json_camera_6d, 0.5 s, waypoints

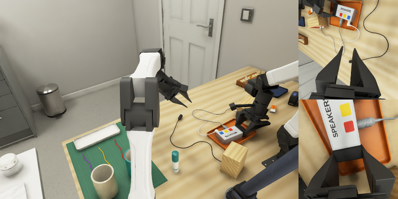R 406 135 882, -18 87 46, -35 -49 80, 52. L 148 14 775, 68 55 49, -64 76 3, 23. Camera 644, -8 -84 -54
{"right": {"position": [0.406, 0.135, 0.882], "rotation": [-0.921, 0.018, -0.390, -0.348, -0.492, 0.798], "gripper": 0.052}, "left": {"position": [0.148, 0.014, 0.775], "rotation": [0.358, 0.332, -0.873, -0.644, 0.764, 0.027], "gripper": 0.023}}

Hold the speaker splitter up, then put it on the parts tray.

{"right": {"position": [0.406, 0.132, 0.878], "rotation": [-0.921, 0.015, -0.389, -0.347, -0.486, 0.802], "gripper": 0.063}, "left": {"position": [0.148, 0.014, 0.775], "rotation": [0.357, 0.330, -0.874, -0.644, 0.765, 0.025], "gripper": 0.023}}
